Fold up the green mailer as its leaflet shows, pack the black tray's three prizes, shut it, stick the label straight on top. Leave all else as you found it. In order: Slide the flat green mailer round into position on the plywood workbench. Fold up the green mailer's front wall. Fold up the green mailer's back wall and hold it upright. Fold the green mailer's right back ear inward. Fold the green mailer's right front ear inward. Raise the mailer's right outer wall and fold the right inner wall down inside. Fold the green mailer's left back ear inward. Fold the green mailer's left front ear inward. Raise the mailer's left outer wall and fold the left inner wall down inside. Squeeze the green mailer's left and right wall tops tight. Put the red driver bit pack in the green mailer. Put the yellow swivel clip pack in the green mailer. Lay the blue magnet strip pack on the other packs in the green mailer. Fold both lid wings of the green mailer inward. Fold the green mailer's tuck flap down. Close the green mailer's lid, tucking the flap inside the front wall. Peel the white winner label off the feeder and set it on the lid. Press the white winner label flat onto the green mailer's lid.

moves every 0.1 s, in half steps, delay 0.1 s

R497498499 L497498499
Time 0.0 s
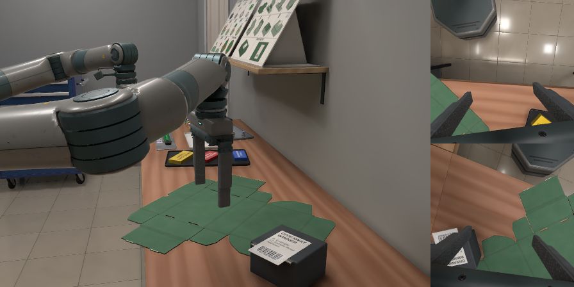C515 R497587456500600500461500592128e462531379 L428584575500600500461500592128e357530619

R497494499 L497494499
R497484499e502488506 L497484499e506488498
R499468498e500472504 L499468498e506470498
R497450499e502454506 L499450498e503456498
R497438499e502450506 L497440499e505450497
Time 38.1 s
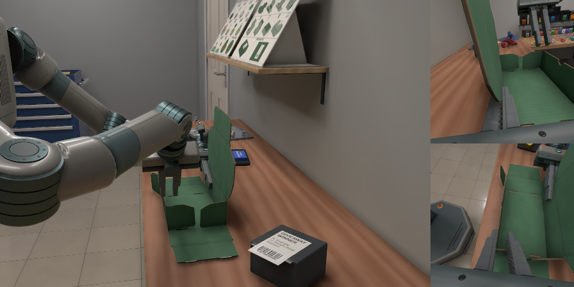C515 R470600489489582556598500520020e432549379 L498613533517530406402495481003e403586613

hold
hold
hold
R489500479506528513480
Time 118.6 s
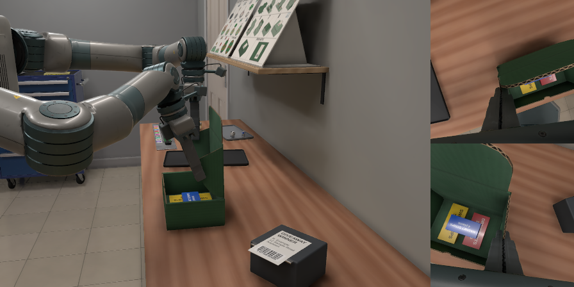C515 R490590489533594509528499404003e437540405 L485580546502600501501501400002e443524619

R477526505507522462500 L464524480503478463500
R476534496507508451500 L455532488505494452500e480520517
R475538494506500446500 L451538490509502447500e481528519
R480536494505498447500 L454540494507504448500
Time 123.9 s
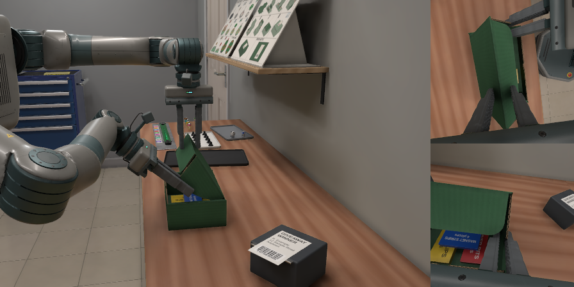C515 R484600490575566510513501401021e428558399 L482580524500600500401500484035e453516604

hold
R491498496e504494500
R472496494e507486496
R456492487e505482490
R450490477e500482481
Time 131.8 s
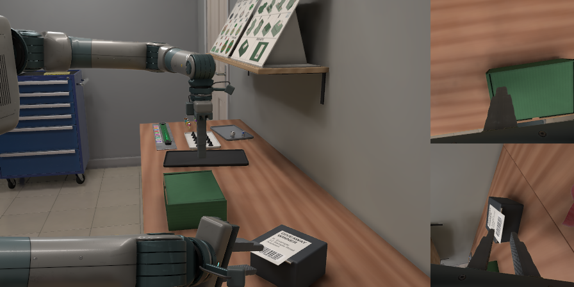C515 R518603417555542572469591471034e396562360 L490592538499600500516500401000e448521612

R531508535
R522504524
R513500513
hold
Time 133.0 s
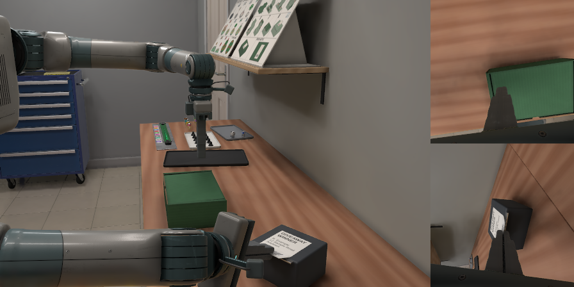C515 R525604423556541572471591471001e403563366 L490592538500600500516500401000e448521612

hold
hold
R494506499
R494498499
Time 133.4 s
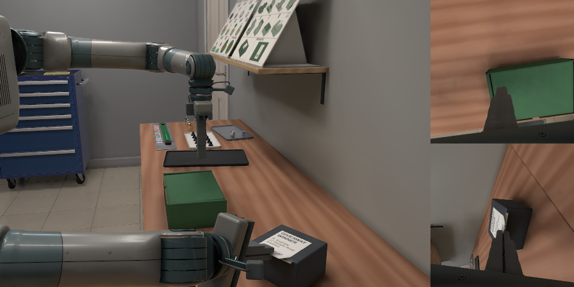C515 R525604423556540572471591472002e403564366 L490592538499600500516500401000e449521612

R492484495500500500500
R489468493504500495500
R481444486511500488500
R473424479517500482500
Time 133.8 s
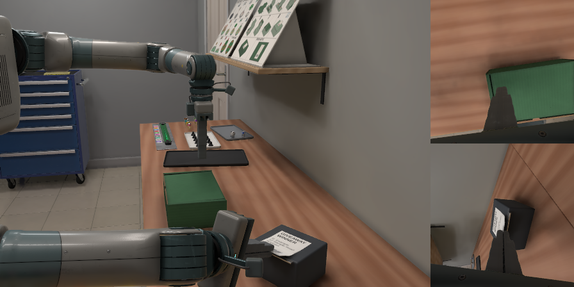C515 R524601423557539573472592473000e402564365 L490592538499600500516500401000e448521612

R451420474523506476500
R427428478525512472500
R411442520529520467500
R407454570531524464500
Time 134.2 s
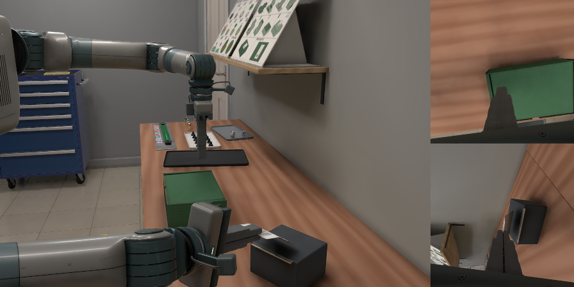C515 R517590420563523574483597485000e392567359 L490592538499600500516500401000e448521612

R414466618535526461500
R426474641535528461500
R433480653537528460500
R439484654535528461500 L498500501
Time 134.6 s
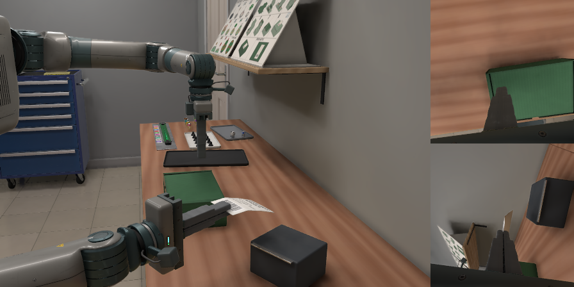C515 R504585437575496566502600503000e374584363 L490592538499600500516500401000e448521612

R441490653526530474500
R443496649515530490500
R448496639503528508500e499522543
R452502627496524519500
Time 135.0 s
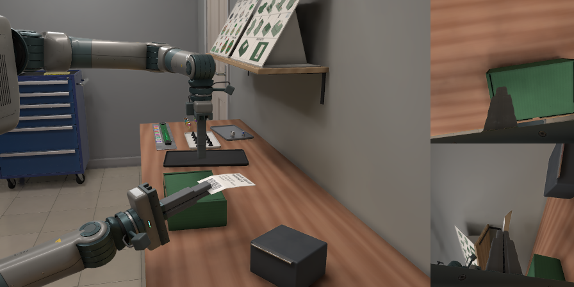C515 R495583462583478552517598514000e363607390 L490592538499600500516500401000e449521612

R454512621488520529500e558480494
R452522630481520538500e574488527
R445524641478522544500
R439524654476524548500
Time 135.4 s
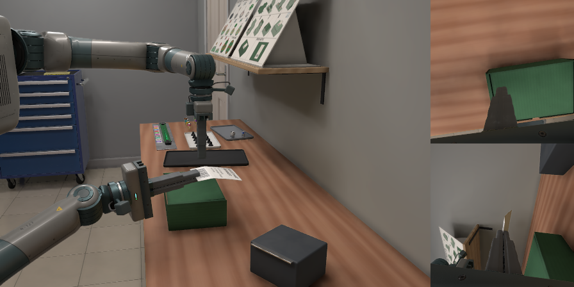C515 R488584482591494541503600508000e369606392 L490592538499600500516500401000e449521612

R437522648477522545500
R447516626483516532500
R460508591
R476502553496504509500
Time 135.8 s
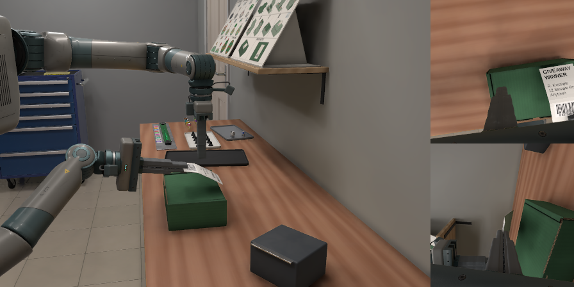C515 R480588505594518530482598497000e380609413 L490592538499600500516500401000e449521612

hold
hold
hold
hold
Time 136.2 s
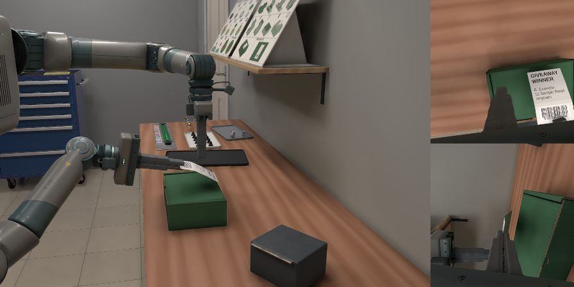C515 R478588510593521529479598497000e380610422 L490592538499600500516500401000e449521612

hold
hold
R498498497
R497500495
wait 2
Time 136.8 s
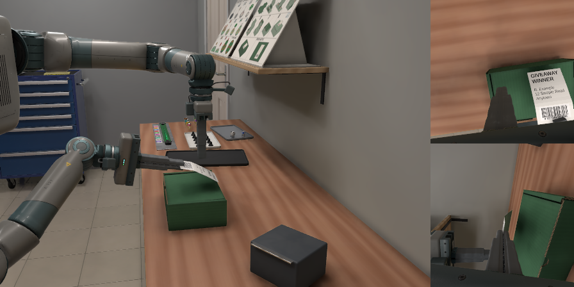C515 R478588510593521529479598497000e380610421 L490592538499600500516500401000e449521612

hold
R493524497499498498500
R486548497499496498500 L498498494
R482560495 L502500473
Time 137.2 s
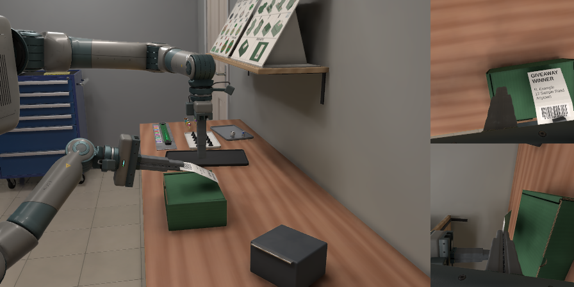C515 R478590509593521529479598496000e380611421 L490592538499600500516500401000e449521612

R481554496 L505500447
R482544495 L509502424
R483536496 L512506410
R486528497 L511514405e540510421
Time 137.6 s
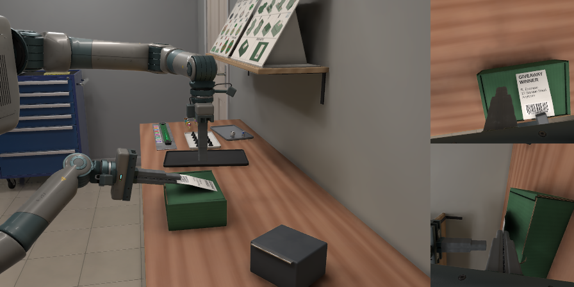C515 R475599509593521531480598496000e374613418 L491592530499600500516500401000e452522607

R489520497 L511526408e537510420
L508540419501498497500e530520427
L507550436
R499500498 L503552460
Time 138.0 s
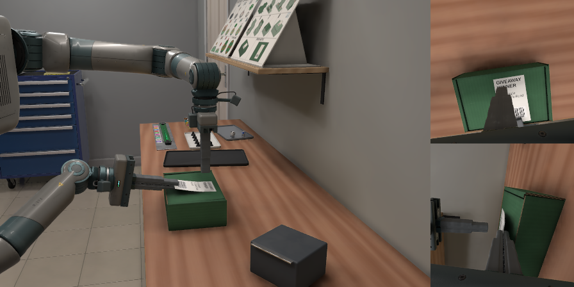C515 R474602509593521531480598496000e371613418 L493597516499600501516501401000e458524594

L501548478499500498500
L499540491
R497498499 L498530497
hold
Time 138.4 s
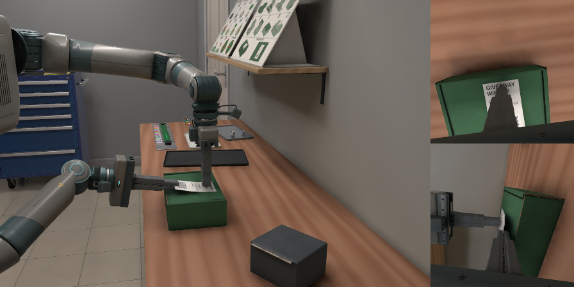C515 R474602509593521531480598496000e370613418 L494605513500600500517500401000e459528589

L497508499
hold
hold
R497496499500498500511
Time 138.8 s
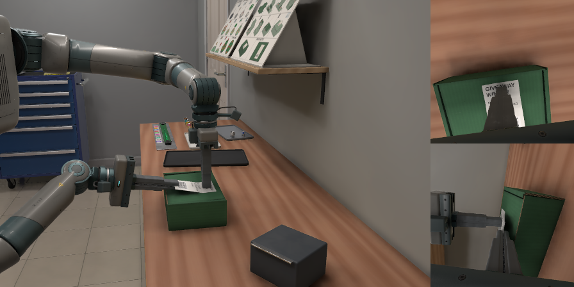C515 R474602509593521531480598496000e370613418 L494606512501600500517500401000e459529589

R494494499
R486494497
R471496495e488504489 L497504499
R451496490e471508488 L494492499
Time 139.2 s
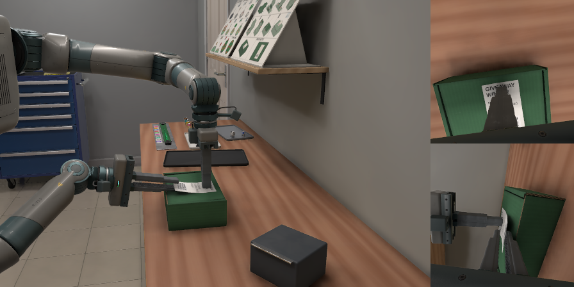C515 R473602508593521531480598496012e371613417 L494606512501600500517500401000e459529589

R435494484e458510482 L486478497
R430486464e452506462 L462474493
R434478437e453498437 L441478490
R453472414e466486415 L441498490
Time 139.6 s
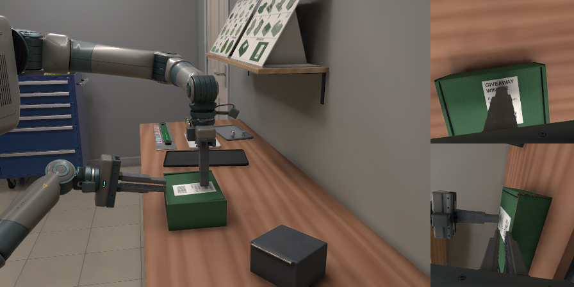C515 R464601505593521531479598496012e365615414 L491603512500600500517500401000e459528590

R471472405e476476406 L460514492
R488478425e489478426 L479524497
R496486455e497486457 L492524498
Re499494484
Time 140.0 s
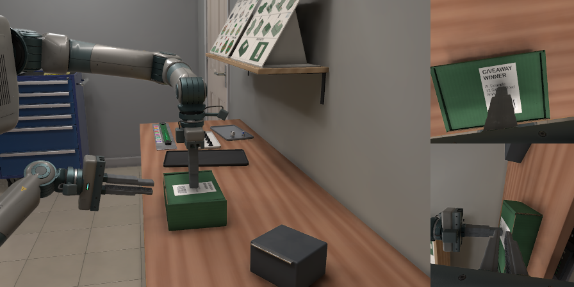C515 R459597492593521532479598496012e360612401 L485605511500600500517500401000e458529591

L496504500
L493492500
L485478498
L461474494
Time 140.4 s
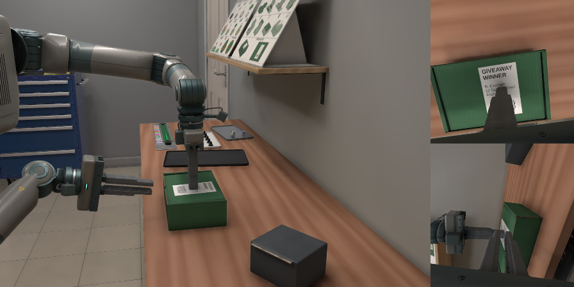C515 R459597491593521531479598496012e359611399 L484606511500600500517500401000e458530591

L439478489
L440498491
L458516493
L477524498
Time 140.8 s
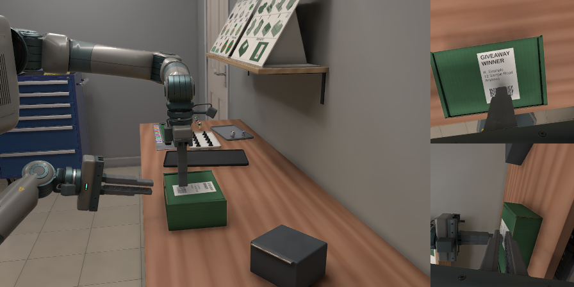C515 R459597491593521531480598496012e359611399 L477603509501600500517500401000e458529592

L489524497
hold
L497504499
L497490499
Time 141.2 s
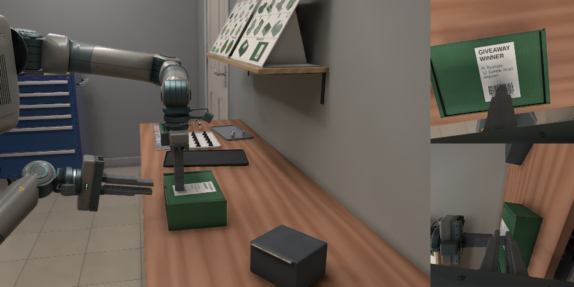C515 R459597491593521531480598496012e359611399 L475606509501600500517500401000e457531592

L497478499
L497476499
hold
L497490499
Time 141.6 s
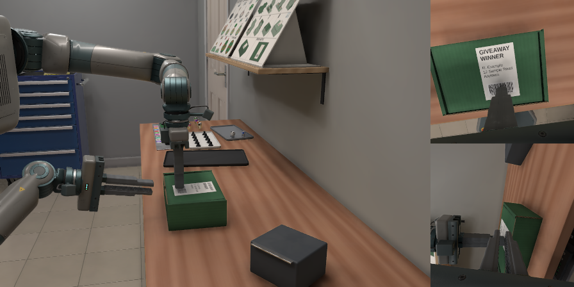C515 R459597491593521531479598496012e359611399 L475604509500600500517500401000e458530592

hold
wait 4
R498500501
hold
hold
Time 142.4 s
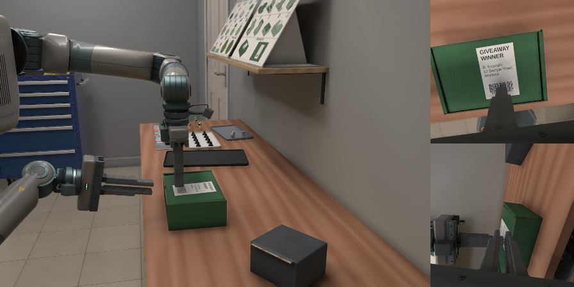C515 R459597491593521531479598496012e359611399 L475603509500600500517500401000e458530592

hold
R499486491502500499540 L494474513500500500540
R500472481502500499540 L489448528500500500540e494466528
R502454470500500500540 L485416547500500500540
R502444466500500500540 L481402557500500500540
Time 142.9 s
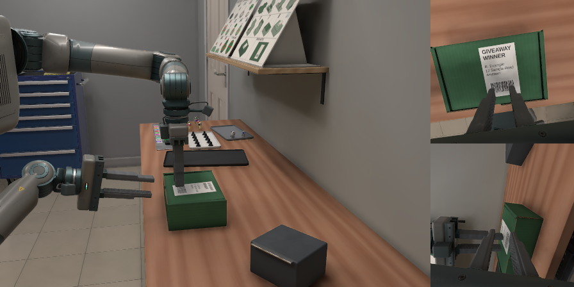C515 R459595490593520532480598496046e360611398 L474601511500600500517500401041e457528594

R503444467499500498535 L480404555500500500536
R503454472 L484418546
R502470480 L489446531
hold
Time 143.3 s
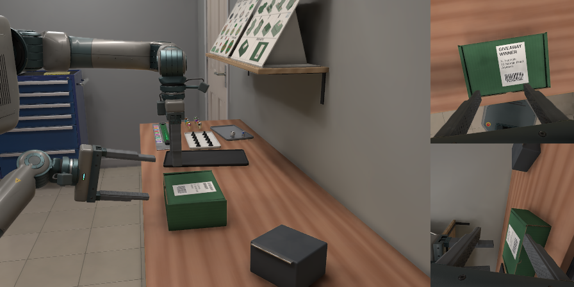C515 R460587485593520532480598496090e364608394 L472586519501600500517500401090e454519602

hold
R499496498
hold
hold
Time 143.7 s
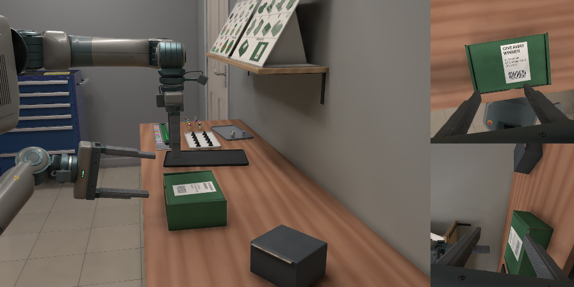C515 R460586484593520532480598496090e365608393 L471583521500600500517500401090e453518604

hold
hold
hold
hold
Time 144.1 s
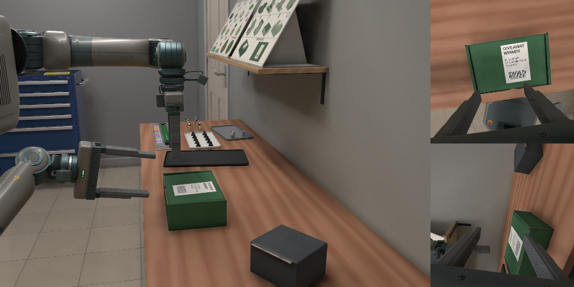C515 R460586484593520531480598496090e365608393 L471583521500600500517500401090e453518604

hold
hold
hold
hold
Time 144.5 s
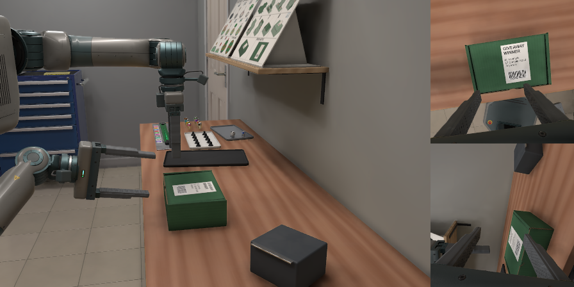C515 R460586484593520531480598496090e365608393 L471583521500600500517500401090e453518604

done
